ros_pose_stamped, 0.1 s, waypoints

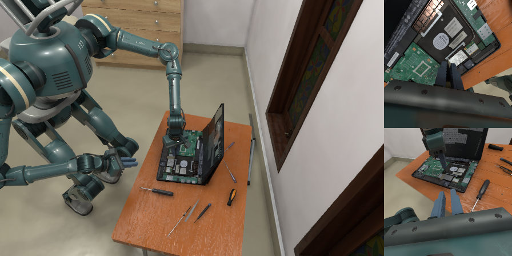R 380 -36 131, 46 75 -48, 85 -53 0, 14. L 484 145 70, 0 0 -100, -56 -83 0, 9. Base. Camera 894 -559 1069, -30 64 -71, 88 47 5
right_pose: {position: {x: 0.3804, y: -0.0356, z: 0.1311}, orientation: {x: -0.752, y: -0.417, z: -0.446, w: 0.249}}
right_gripper: {position: 0.0135}
left_pose: {position: {x: 0.4840, y: 0.1452, z: 0.0700}, orientation: {x: -0.955, y: 0.296, z: -0.001, w: 0.002}}
left_gripper: {position: 0.0089}
base: {forward: 0.0000, left: 0.0000, turn_left: 0.000}

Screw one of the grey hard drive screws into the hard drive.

right_pose: {position: {x: 0.3805, y: -0.0355, z: 0.1316}, orientation: {x: -0.752, y: -0.414, z: -0.447, w: 0.253}}
left_pose: {position: {x: 0.4837, y: 0.1452, z: 0.0762}, orientation: {x: -0.955, y: 0.296, z: 0.000, w: 0.002}}
left_gripper: {position: 0.0000}
base: {forward: 0.0000, left: 0.0001, turn_left: 0.000}
